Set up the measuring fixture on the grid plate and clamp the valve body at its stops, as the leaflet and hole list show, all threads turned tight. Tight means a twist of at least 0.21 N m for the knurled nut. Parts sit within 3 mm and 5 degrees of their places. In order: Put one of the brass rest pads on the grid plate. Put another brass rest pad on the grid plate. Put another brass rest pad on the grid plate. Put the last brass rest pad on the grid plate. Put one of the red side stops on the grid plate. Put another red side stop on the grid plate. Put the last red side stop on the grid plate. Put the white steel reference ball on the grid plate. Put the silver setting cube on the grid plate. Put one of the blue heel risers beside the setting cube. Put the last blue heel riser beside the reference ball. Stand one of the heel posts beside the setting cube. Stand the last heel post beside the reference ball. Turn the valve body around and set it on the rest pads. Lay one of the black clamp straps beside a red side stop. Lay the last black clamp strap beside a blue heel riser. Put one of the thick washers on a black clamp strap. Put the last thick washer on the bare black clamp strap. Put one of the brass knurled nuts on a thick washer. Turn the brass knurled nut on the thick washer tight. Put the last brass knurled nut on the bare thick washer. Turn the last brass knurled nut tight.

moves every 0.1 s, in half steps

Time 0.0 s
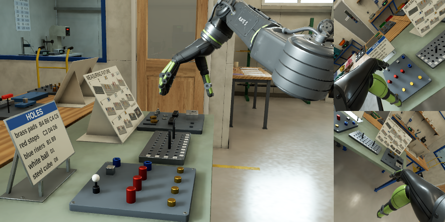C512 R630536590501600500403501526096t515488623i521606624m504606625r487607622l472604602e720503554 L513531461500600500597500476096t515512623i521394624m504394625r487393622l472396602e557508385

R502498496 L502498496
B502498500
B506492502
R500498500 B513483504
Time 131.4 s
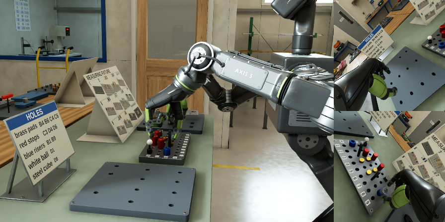C512 R510581580500600501406500467020t516523624i516571625m507544566r490542559l478541553e573571639 L498557451500600500595500469028t515483624i515423625m506457575r490460566l478461560e582528401

R485478575i499501500m500500506r500500504l500499504
R482488593500502500500m500500505r500500503l500500503
R483496600r500500502l500500502
R484498598r500500502
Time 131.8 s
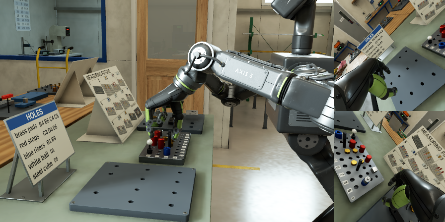C512 R506578598500600501405500467022t515521624i515573625m507543573r490541563l478540557e580566647 L498557451500600500595500469028t515483624i515423625m506457575r490460566l478461560e582528401

R482498597500502500500
R482500597r500499501l501500501
R481500599r500499501
R481498599r500499501
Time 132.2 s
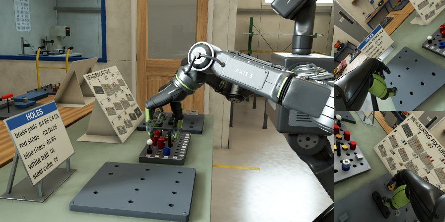C512 R502578619500600501405501468022t515521624i515573625m507543574r490540565l479540559e586562653 L498557451500600500595500469028t515483624i515423625m506457575r490460566l478461560e582528401

R481498599
R482500597502502501500
R482500597
R482500597
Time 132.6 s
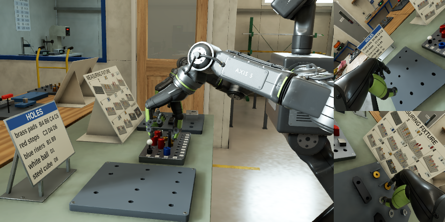C512 R497578640500600501405501469022t515521624i515573625m507543574r490540566l479540559e587559655 L498557451500600500595500469028t515483624i515423625m506457575r490460566l478461560e582528401

R482500597499502502500
R481504595
R482508591502502501500
R484512578
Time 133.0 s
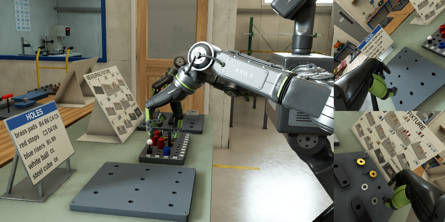C512 R493579661500600500405500470022t515521624i515573625m507543574r490540566l479540559e583555654 L498557451500600500595500469028t515483624i515423625m506457575r490460566l478461560e582528401

R488516560
R493518539
R500512520
R502504505
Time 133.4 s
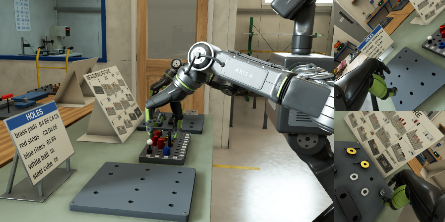C512 R491583670500600501405500470022t515521624i515573625m507543574r490540566l479540559e579554653 L498557451500600500595500469028t515483624i515423625m506457575r490460566l478461560e582528401

R500500500
hold
R501498498
hold
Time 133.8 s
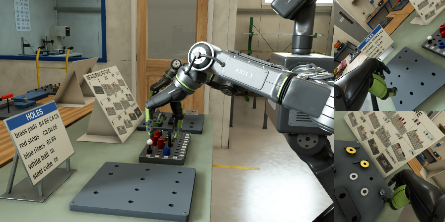C512 R490584670500600501405500470022t515521624i515573625m507543574r490540566l479540559e579554653 L498557451500600500595500469028t515483624i515423625m506457575r490460566l478461560e582528401

hold
hold
hold
R503496497
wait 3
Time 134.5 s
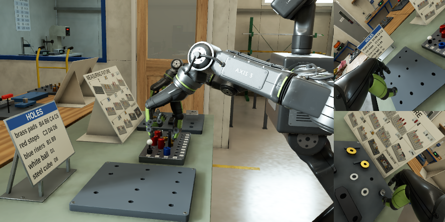C512 R491583670500600501405500470022t515521624i515573625m507543574r490540566l479540559e579554653 L498557451500600500595500469028t515483624i515423625m506457575r490460566l478461560e582528401

R501510498t500504500i500496500
R502520496498500499500
R502524496t500504500i500495500
R503522499t500504500i500495500
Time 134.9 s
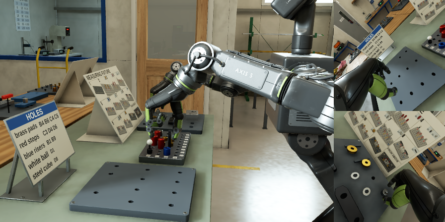C512 R490588670500600500405500470015t515525624i515568625m507543574r490540566l479540559e579555652 L498557451500600500595500469028t515483624i515423625m506457575r490460566l478461560e582528401

R503522499
R502520501t500503500i500495500
R502514501t500503500i500495500
R503508499t499503500i500495500
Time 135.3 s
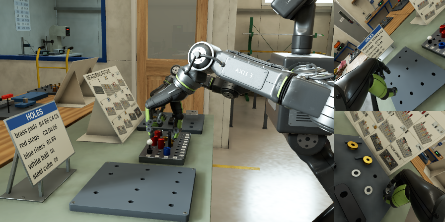C512 R491592670500600500405500470009t515529624i515563626m507543574r490540566l479540559e580557652 L498557451500600500595500469028t515483624i515423625m506457575r490460566l478461560e582528401

R503504499t500504500i501495500
Rt500499500i500499500
Rt501506499i501493498
Rt501512496i502487495m500500497r500500497l500500498
Rt502517495i503483494
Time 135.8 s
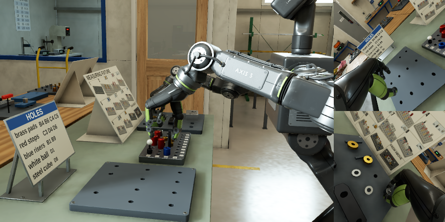C512 R490592670500600500405500470006t515531624i516560625m507543572r490540564l479540558e580557652 L498557451500600500595500469028t515483624i515423625m506457575r490460566l478461560e582528401

Rm500500497r500500497l501500497
Rt501516495i502483494m500500497r500500497
Ri502483494m500500497l501501498
Rm500500497r500500497l500500498
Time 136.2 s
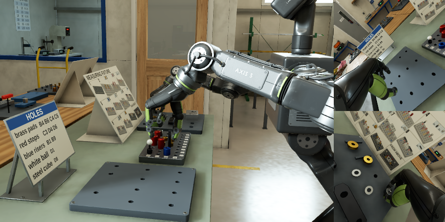C512 R491592670500600500405500470005t515531624i516560625m507543569r490540561l479540555e580558652 L498557451500600500595500469028t515483624i515423625m506457575r490460566l478461560e582528401

R502492501
R502486501m500500497r500501497l500500498
R502478501
R503472497t502516495m500500497l500501498
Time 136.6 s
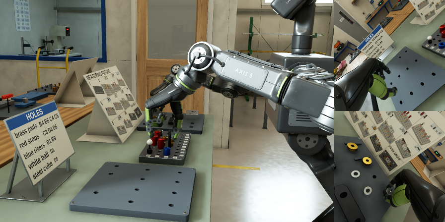C512 R490590670500600500405500470006t515531624i516560625m507543566r490541558l479540553e580557652 L498557451500600500595500469028t515483624i515423625m506457575r490460566l478461560e582528401

R503466484r499501498
R504464467
R506468439m499501499r500501499l500501499e516500508
R508474416
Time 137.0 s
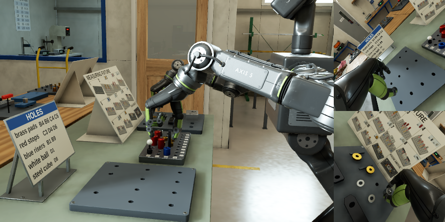C512 R491583660500600501405500470006t515531624i516560625m506544564r490542556l478541551e582556653 L498557451500600500595500469028t515483624i515423625m506457575r490460566l478461560e582527401

R508478400m500501499r500502499
R508480391
R510480388498498499500
R510482388
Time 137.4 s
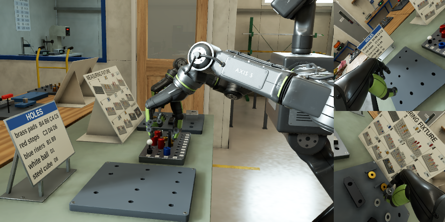C512 R493579637500600500405500469006t515531624i516560625m507545563r490543556l478542551e584559653 L498557451500600500595500469028t515483624i515423625m506457575r490460566l478461560e582527401

R509484390
R509482390
R509480390500498500500
R509482390
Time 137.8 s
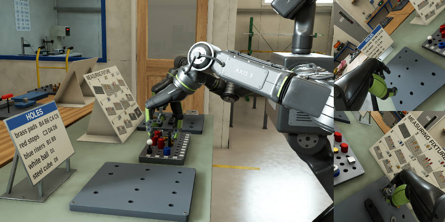C512 R495576613500600501405501469006t515531624i516560625m507545563r490543556l478542551e579562649 L498557451500600500595500469028t515483624i515423625m506457575r490460566l478461560e582527401

R509482390
R509482390
R510482388
R509482390500498500500
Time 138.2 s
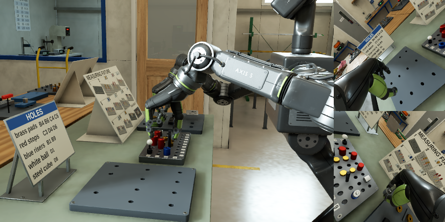C512 R496573589500600501405501469006t515531624i516560625m507545563r490543556l478542551e568563640 L498557451500600500595500469028t515483624i515423625m506457575r490460566l478461560e582527401

R509480390
R510482392
R510482392
R511482390
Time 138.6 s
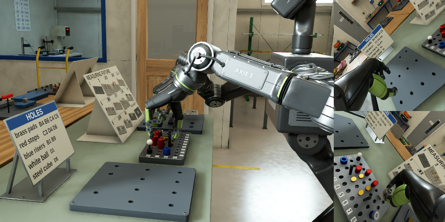C512 R498569565500600501405501468006t515531624i516560625m507545563r490543556l478542551e556563627 L498557451500600500595500469028t515483624i515423625m506457575r490460566l478461560e582527401

R511482390499498502500
R510484392e454482424
R510484392e455460435
R512488389e455440444
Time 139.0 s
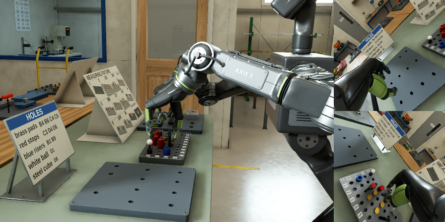C512 R499566540500600501405500467006t515531624i516560625m507545563r490543556l478542551e546558611 L498557451500600500595500469028t515483624i515423625m506457575r490460566l478461560e582527401

R510502392e461438447
R509520399498498499500e472464436
R508538420
R506552443
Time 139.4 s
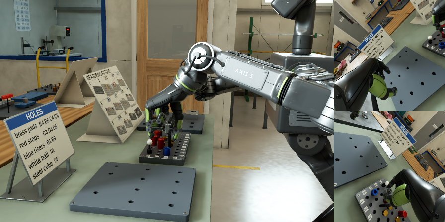C512 R501572520500600501406501467006t515531624i516560625m507545563r490543556l478542551e540551599 L498557451500600500595500469028t515483624i515423625m506457575r490460566l478461560e582527401

R504554471
R502542490
R503524499
R504510502
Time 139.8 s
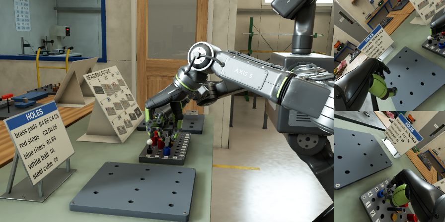C512 R501581517500600500406500467006t515531624i516560625m507545563r490543556l478542551e542556596 L498557451500600500595500469028t515483624i515423625m506457575r490460566l478461560e581527401

hold
R502498501
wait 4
R503496503
R502498505
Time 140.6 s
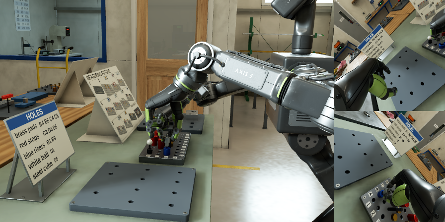C512 R501581517500600500406500467006t515531624i516560625m507545563r490543556l478542551e542556596 L498557451500600500595500469028t515483624i515423625m506457575r490460566l478461560e582527401

hold
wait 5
R504498502
R504502500
R504506500501500498500
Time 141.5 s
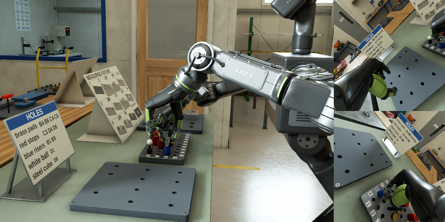C512 R501581518500600500406500467006t515531624i516560625m507545563r490543556l478542551e542557597 L498557451500600500595500469028t515483624i515423625m506457575r490460566l478461560e582527401

R502508501
R502508501
R503508503
R503508503
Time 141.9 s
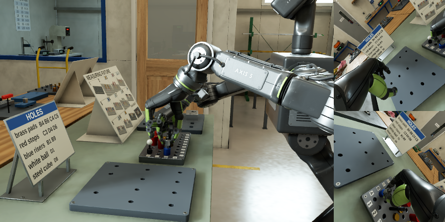C512 R501584518501600501406501467006t515531624i516560625m507545563r490543556l478542551e542558597 L498557451500600500595500469028t515483624i515423625m506457575r490460566l478461560e582527401

R502508501
R502508501
R504508502
R503506503
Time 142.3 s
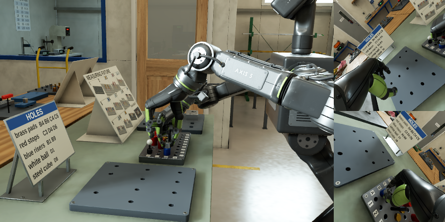C512 R501586518501600500406501467006t515531624i516560625m507545563r490543556l478542551e543559597 L498557451500600500595500469028t515483624i515423625m506457575r490460566l478461560e582527401

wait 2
Rt501508498i501492498
R501500503t500499500i500499500
R503496503t500498500i500502500
R503492503t500496500i500504500
